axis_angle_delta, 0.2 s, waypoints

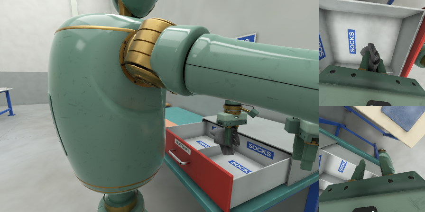R 430 -335 1037, 1 -1 -100, -72 -69 0, 40. L 438 -101 992, -1 -6 -100, -99 14 0, 16. Base. Camera -78 -515 1265, 41 89 -21, 91 -42 1

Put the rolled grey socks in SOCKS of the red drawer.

right position: 0.0 0.0 0.0
left position: -0.3 0.0 -4.7; rotation: -0.53 0.01 0.85 3.0; gripper: 1.0
base: 0.0 0.0 0.0
